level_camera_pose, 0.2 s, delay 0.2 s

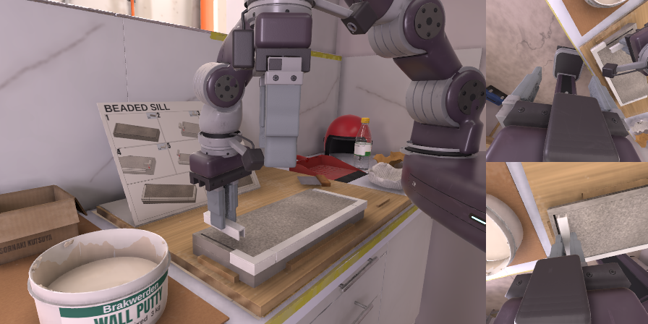R -31 212 516, 2 99 13, 69 -11 71, 15. L 35 55 338, 0 100 0, 0 0 100, 94. Base. Camera 312, 0 22 98, 100 -1 0
R492553379502599513569489571015 L509514334500600500500500600094 B500500500

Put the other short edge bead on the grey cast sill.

R488556374502599514569488572000
